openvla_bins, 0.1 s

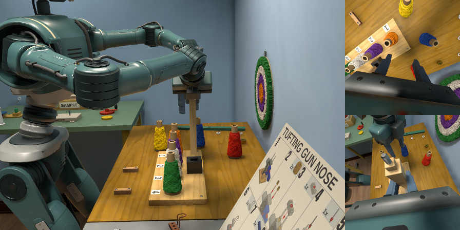R 61 -48 1114, 6 45 89, 100 -2 -5, 19. L 59 -23 1285, 4 97 26, 74 -20 65, 58. Base. Camera 494, -5 -97 -26

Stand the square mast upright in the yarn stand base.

128 129 128 128 128 128 0 128 128 128 128 128 128 133 128 128 128
